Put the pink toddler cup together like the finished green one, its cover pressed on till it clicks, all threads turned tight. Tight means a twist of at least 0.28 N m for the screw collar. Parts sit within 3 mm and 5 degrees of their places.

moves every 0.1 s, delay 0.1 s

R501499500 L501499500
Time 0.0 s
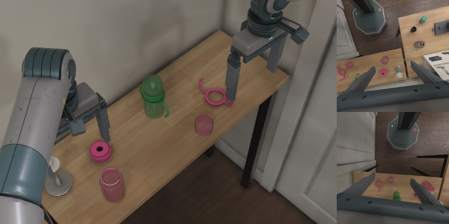C553 R545700424500600500423500436128e622639459 L448700374500600500423500436128e449646290

B499502496
B498508486
R502499499 L502499499 B496517472
R501499498 B494525459
L500499497 B492532447
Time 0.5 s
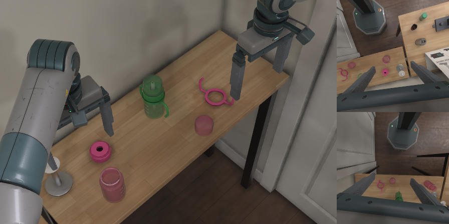C553 R550700424500600500419500442128e630639453 L450700381500600500419500442128e444646297

B491538438
B490542431
B490544427
B491544425
B491543427
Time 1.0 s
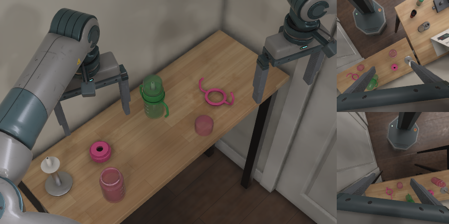C553 R566699417500600500406500465128e650639425 L458700401500600500407500464128e431646322

B491541432
B492536440
B493530449
B494523461
B496515475
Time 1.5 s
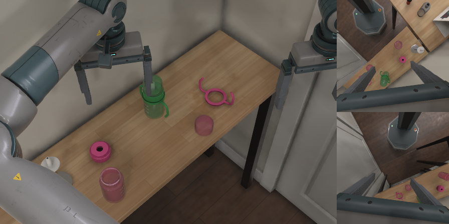C553 R576699410500600500401500484128e660639403 L468700416500600500401500484128e426646342

B498506489
hold
hold
hold
hold
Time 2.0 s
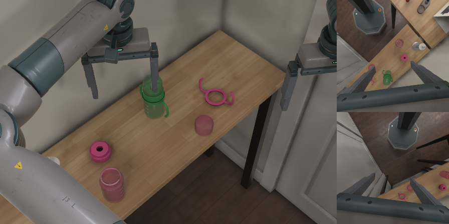C553 R579700409500600500401500487128e663639397 L470700418500600500401500487128e425645347

hold
hold
hold
hold
R489507496497505503468 L510503505501497501460
R475516493494511506500 L520508511502494501460
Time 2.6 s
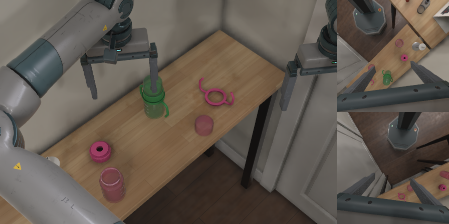C553 R579700409500600500401500487128e662639397 L470700418500600500401500487128e425646346

R457528490490519510500 L533516520503491502460
R445536489488524513500e479528517 L542522527504488502460
R436541487486528515500e477534518 L549527532504486503460
R432542486485530517500e479537517 L552529533505485503481
R430543485484531517500 L553531534505485503500
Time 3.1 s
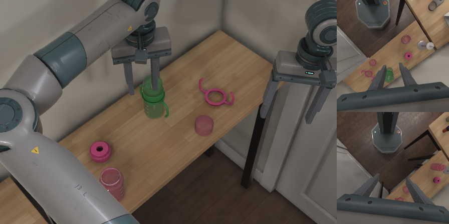C553 R559712405483598487403486517096e653650404 L484708428497600504404498472036e436646360

R429543486484532518500 L554533533506484503500
R428543487484532518500 L553535534506484502500e548509541
R428543488484532518500 L553537534506484502500
R428542488484531518500 L553538534506485502500
R428542489484531518500e472547508 L553541534506485503500
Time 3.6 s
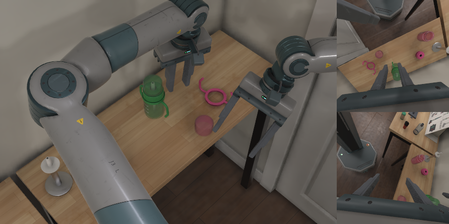C553 R529730400454587480425475562096e644668409 L505722443491599509413496451036e455650376

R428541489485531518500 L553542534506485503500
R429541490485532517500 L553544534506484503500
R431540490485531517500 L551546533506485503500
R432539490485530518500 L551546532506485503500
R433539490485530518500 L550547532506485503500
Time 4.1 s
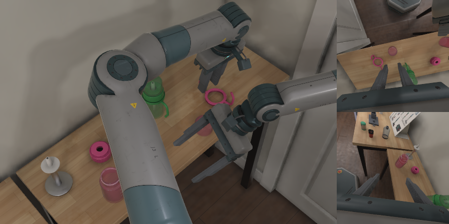C553 R500748396429570489465480592096e630688411 L527740457484598513426497433036e481660390

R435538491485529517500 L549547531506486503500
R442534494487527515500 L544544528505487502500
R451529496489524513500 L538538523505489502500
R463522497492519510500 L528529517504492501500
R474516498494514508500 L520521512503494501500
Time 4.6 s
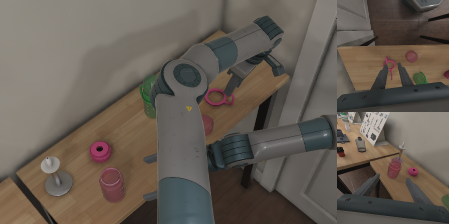C553 R476762393415553505503496600096e616729398 L545759469478596515440498420036e508675395

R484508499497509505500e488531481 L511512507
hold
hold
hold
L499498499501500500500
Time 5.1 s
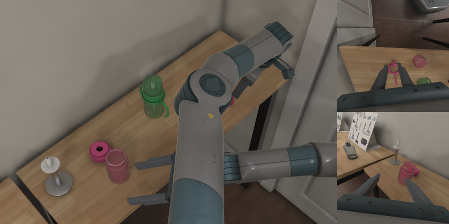C553 R471766393413549512514500599096e613737393 L549763472477596515443499418036e514679395

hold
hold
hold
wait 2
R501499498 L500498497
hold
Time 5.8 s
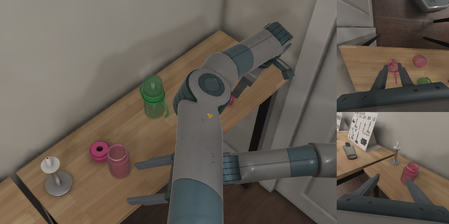C553 R471766393413549512514500599096e613737393 L549763472477596516443500418036e514679395

hold
hold
R501499512500502500500 L501498498502500503500
R503499526500505500500 L502497497504500506500
R505499538500507500500 L503498496506500509500
R506498542500507500500e504492506 L503500495507500510500
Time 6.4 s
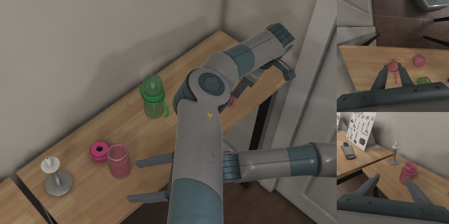C553 R471766397414549514517500599096e614737393 L549763472473595518443500418036e515677395

R505499536500506500500e503491506 L503501496506500509500
R504499528501505500500 L502502496505500507500
R502499515 L501501498
R502499507
hold
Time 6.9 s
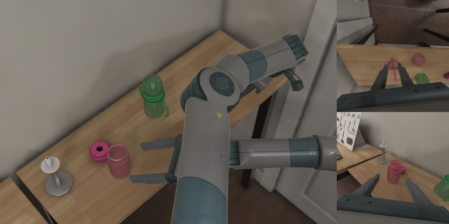C553 R473766410415549521524500597096e615735394 L550764471463590525444500417036e518677395

hold
R500499499
hold
R494502500 L498503499
R485507502 L496509501
R476513505 L493516503
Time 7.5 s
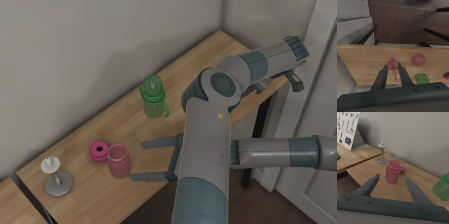C553 R472766411415548521524500597096e613735394 L550765471463590525444500417036e518678395

R471516506 L491520505
R469517507 L490522506
R469517507e466495495 L490522506
R471516506 L491521505
R476513505 L492517504
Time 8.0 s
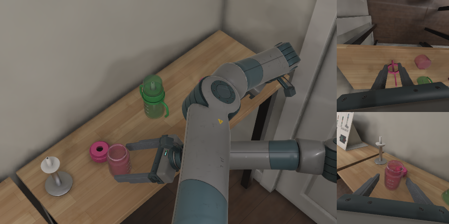C553 R459773414415549521524500597096e601735391 L546774474463590525444500417036e519685395

R484509503 L495512502
R492504502
L499501499
hold
R500499499
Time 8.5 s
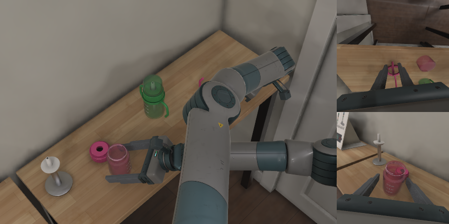C553 R455776415415549521524500597096e596734390 L544777474463590525444500417036e519687394

hold
R500499499500500500460 L500499499500500500464
R501499499500500500460
R501499499500500500471
hold
hold
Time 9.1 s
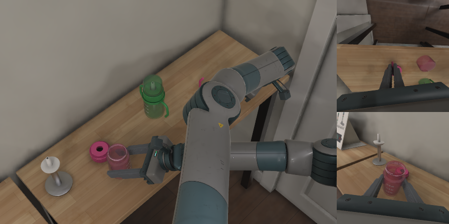C553 R455776415415549521524500597064e596734390 L544777475463590525444500417007e520688394

hold
R501487498 L499483497500500499500
R501474498499500501500 L497467496499499497500
R503463498497501503500 L490448491496495491500
R505460497495502505500 L482439485492491485500
R507464497493503507500e514497506 L474436479489488478500
R508469497491503509500e516503503 L470438475486486473500
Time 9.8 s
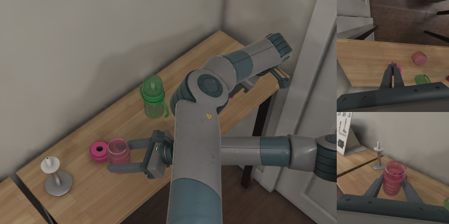C553 R456765414414547520525504597064e599732392 L541761472472594519449502414007e504674395

R509474497491503510500 L469442473484484470500
R510476496490503511500 L469446473484483469500e432487487
R511476497491503511500 L471450473484483469500e437494485
R512477497490503511500 L472451473484483469500e441499483
R511477497491503511500 L473453473484483468500e444505482
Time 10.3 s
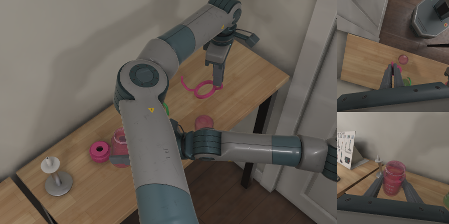C553 R460755414409537519528521594064e606737391 L529739461511599497470500405007e475667389

R511477497490504511500 L473455474484483468500
R511477498491504511500 L474458475484484468500
R512477497491504511500 L474459476484484468500
R512477497491503511500 L475462477483484469500
R513478498490503511500 L476464477483483469500
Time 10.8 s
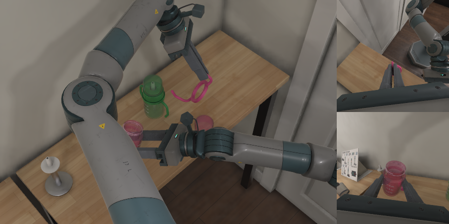C553 R463747413406527519528536589064e610743388 L519724452551585485489490401007e457671381

R512477498490503512500 L477466478484483469500
R512477498490504511500e507516487 L477468479484483468500
R512477497491504511500e506516486 L477470480484484468500
R512476498491504511500 L477473480484484468500
R513477498491503511500 L477476481484484469500
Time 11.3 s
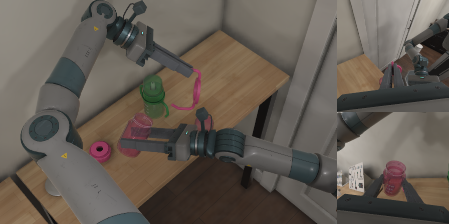C553 R468737412403514521526554580064e614752381 L508709443587547487504467406007e435684365

R513477498491503511500 L478478481484483469500
R513477498491504511500 L478481482485483469500
R512477498490504511500 L477483482485483469500
R512477498490504511500 L477487483485483469500
R512477498491503511500 L476491483485484469500e476532450
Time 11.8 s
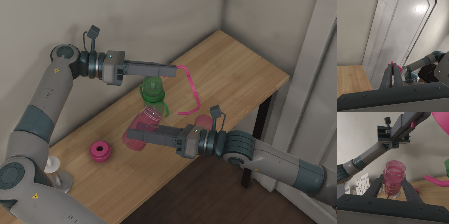C553 R473728412403503525520568571064e614759373 L498701436600504505506445416007e420699345

R511481498492503509500 L475499482487486474500e480527453
R509485499494503508500 L473506480490489479500
R506490499 L472513479493494487500
L472518479497497493500
L476517482
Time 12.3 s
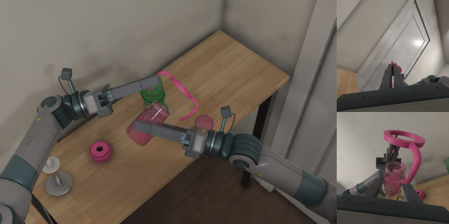C553 R476722412404495528515576563064e613764367 L487703428594475523500432427007e413708328

L482514485
L489508490
hold
hold
hold
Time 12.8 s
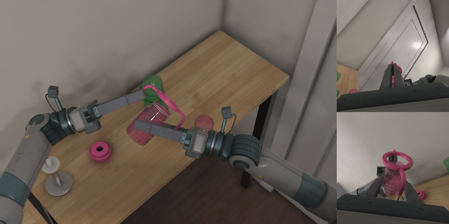C553 R476722412404495529515576563064e613764367 L481707424594474523500432427007e412709324

hold
hold
hold
R502498499 L503498499
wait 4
L502498499500504504500
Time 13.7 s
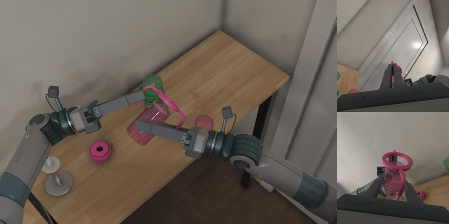C553 R477722412404495529515576563064e613764367 L481707424594474523500432427007e412709324

L503498499501508508500
L504497500501511511500
L505497500500512512500
L502498499500509510500
L499499498
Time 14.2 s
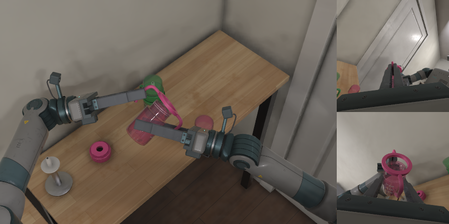C553 R477722412404495529515576563064e613764367 L482707424599486510498432426007e414705332

L496501497
L496501497500500500500
L495500497500498498500
L495501497500496496500
L495502496500494493500
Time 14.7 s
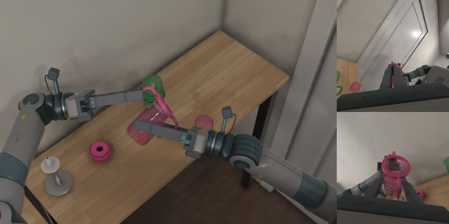C553 R477722412404495529515576563064e613764367 L480708423599487511499432426007e414705331

L495503495500492491500
L495505493500491490500
L494506491500491491500
L493507490500493493500
L492507491500496495500
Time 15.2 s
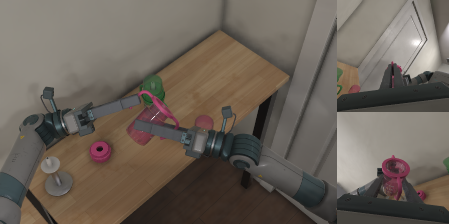C553 R477722412404495529515576563064e613764367 L477710421594475522499432426007e412709322

L493506492
L494505494
L497503495
hold
hold
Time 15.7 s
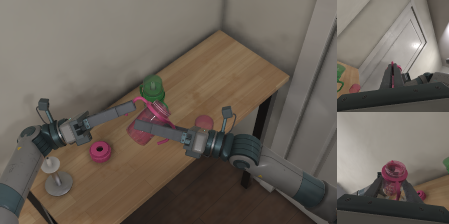C553 R477722412404495529515576563064e613764367 L474713419593473523499432426007e411710320

hold
L501499499500500500529
hold
hold
hold
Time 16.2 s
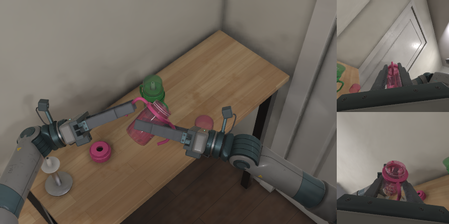C553 R477722412404495529515576563064e613764367 L474713419593473523499432426036e411710320

L499499498e500497503
L487503495
L472507493499499502500
R500500501503499496500 L460514497494497508500
R498501504506498492500e506482524 L456519504488494515500
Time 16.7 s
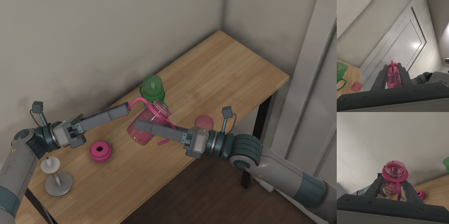C553 R477722412404495529515576563064e613764367 L469714418593474524500432427036e411709319

R497502507510498488500e508473533 L461520511483492522500
R497503508511497486500e508469536 L468520515479490526500
R498503509512497485500e506467536 L472519514478488528500
R497503509512497485500e504465535 L473519511477488529500
R497503509512497485500 L472518507478487529500
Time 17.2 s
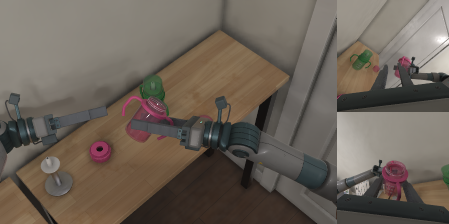C553 R475723415404509525525561575064e615752381 L453724423591516538535420452036e406696314

R497503509513497485500 L471517504478488530500
R497504510513497485500 L470517499477488530500
R497503510512497485500 L469517495477488530500
R497503510512497485500 L467516491477487529500
R497503509512498485500 L467515487477488529500
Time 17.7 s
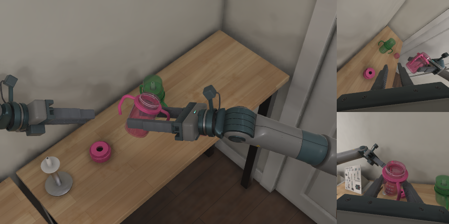C553 R473725419406523524532543584064e616741390 L442731423571559539568429482036e404686311

R498503509513498485500 L466514482477488530500
R498503509513497484500e492461521 L465513478477488530500
R498502510512497484500e491459520 L464511474478488530500
R498503510512497485500e490460518 L463510470478488530500
R498507510512498485500 L464509466478488529500
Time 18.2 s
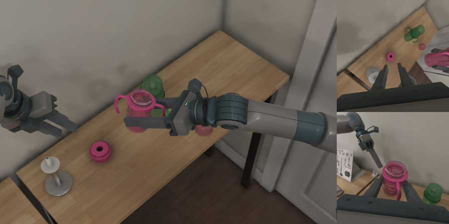C553 R471727424412540527536517592064e612723400 L426738414530593521593466517036e404678313

R499513509511498486500 L466508465478489527500
R499523507509498489500 L474506470482491522500
R500532505506499492500 L482504478487494516500
R501538502504499496500 L491503487
R501540500 L496502493
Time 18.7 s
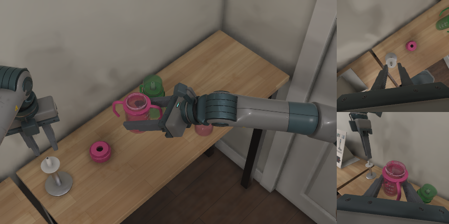C553 R470737427418549530535501594064e609720401 L415741403501600501595499532036e405676317

R501541499 L500501496
R501541499e500521490 L501501498
R501541499 L501501499
R502541499 L501501499
R502542499 L501501499
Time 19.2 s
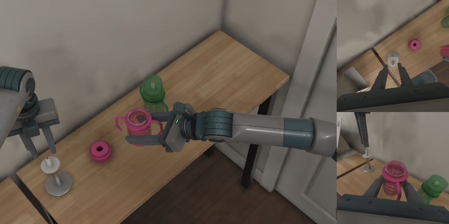C553 R470755427418549530534500594064e610729397 L415742402500600500595500532036e406676317

R501541499 L502501499
R501541498 L502501499
R501540498 L501501499
R502535498e496514490 L501501499
R502527499
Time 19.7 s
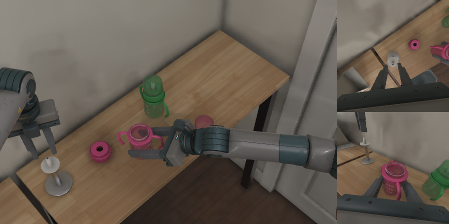C553 R470770427418549530534500594064e610737392 L415742402500600500595500532036e406676317

R502517499
hold
hold
hold
L501508499
L502518499
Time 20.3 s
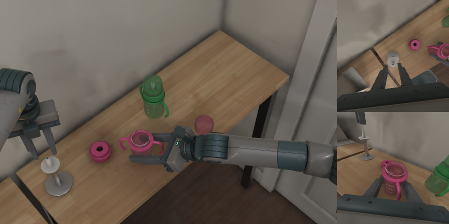C553 R470776427418549530535500594064e610739390 L415743402500600500595500532036e405676317

L502526499e502505503
L502528499
L502524499
L501518499
L501511498
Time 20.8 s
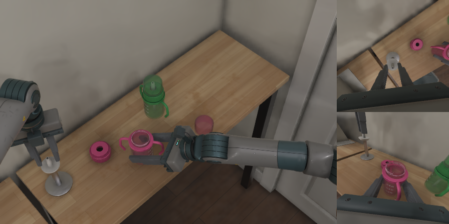C553 R470776427418549530535500594064e610740390 L415753402500600500595500532036e406678318

hold
hold
hold
hold
L501498500500500500464
hold
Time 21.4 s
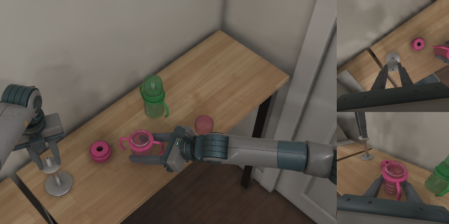C553 R470776427418549530535500594064e610740390 L415755402500600500595500532036e405679317

hold
hold
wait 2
L502484499500498500500
L502468499500496500500
L501447499500494500500
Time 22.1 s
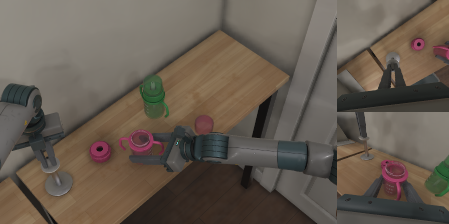C553 R470776427418549530535500594064e610740390 L415755402500600500595500533012e406679318

L501434499500492501500
L504425500499490501500
L511426503499490500500e506476514
L530444510499489500500e509478522
L550465518500490500500
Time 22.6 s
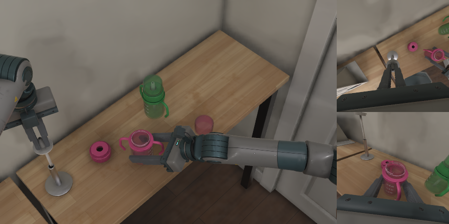C553 R470776427418549530535500594064e610740390 L417727403500600500590500545012e407670320

L565485523499490500500
L572495526500490500500
L575500527500490500500
L575502527500490500500e525493547
L575502527500490500500
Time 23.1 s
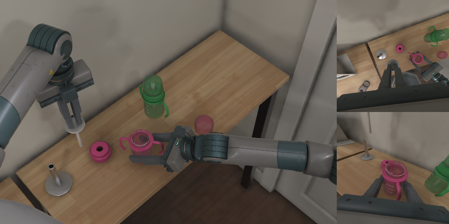C553 R470776427418548530535500594064e609740390 L440721412499600500583501556012e412667333

L574503526500491499500
L568506524501491499500
L559512520501491499500
L542522514501492500500
L526533508500493500500
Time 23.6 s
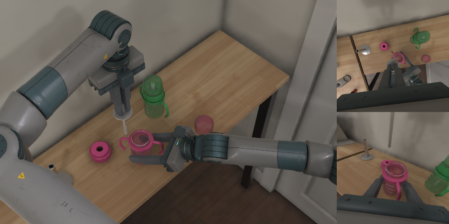C553 R470776427418548530534500594064e609740390 L470724424500600500574500568012e425665354

L513540503500494500500
L505544501500494499500
L502544499501494500500e499519501
L501543499501495500500
L502537499500496500500
